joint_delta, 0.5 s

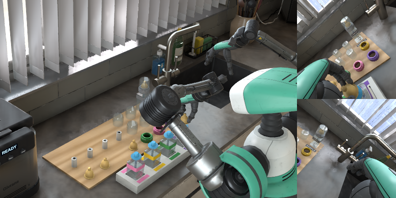R joints 137 81 -95 112 -91 87 -149, 463 -348 254, 0 0 -100, 100 0 0, 96, tips 15 -12 123, 21 106 124, 4 106 125, -13 107 122, -28 104 102. L joints 134 12 -101 109 85 -80 98, 422 -81 150, 0 0 -100, -100 -1 0, 21, tips 15 -27 124, 24 -62 126, 6 -64 125, -10 -43 56, -22 -42 51. Torso joints 231. Base. Camera -423 1208 1131, 53 -67 -51, -76 -65 7

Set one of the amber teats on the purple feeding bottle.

L485494487508479509518485t500494498i499504499m500504499r500500500l501501501 B500500500
